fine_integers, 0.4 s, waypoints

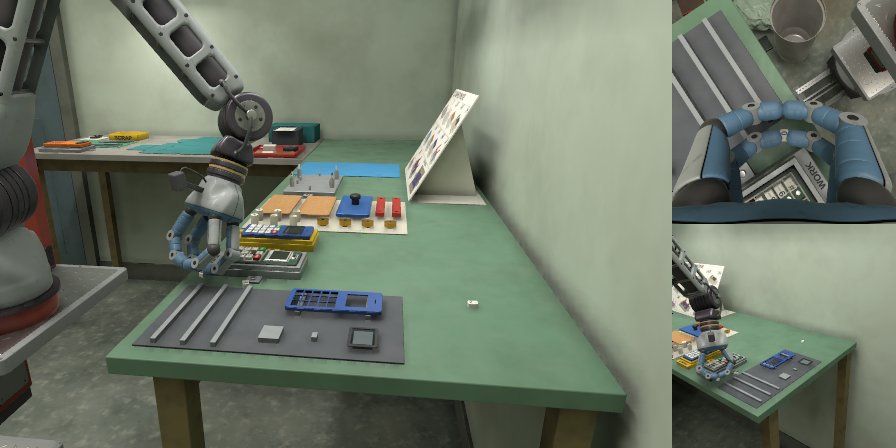R 668 -14 845, -25 -40 -88, -85 53 0, 0, tips 18 -8 130, 18 6 130, -18 10 131, -18 -10 131. Base. Camera 964 -663 1141, -11 95 -31, 99 12 0
66768,-1446,84499,12984,-23541,3312,0,1842,-756,12992,1842,590,12999,-1842,1009,13132,-1842,-1043,13134,0,0,0

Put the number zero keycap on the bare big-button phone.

66081,362,86782,3424,-26321,891,0,1842,-700,12948,1842,468,12942,-1842,521,12915,-1842,-555,12913,8,1,0
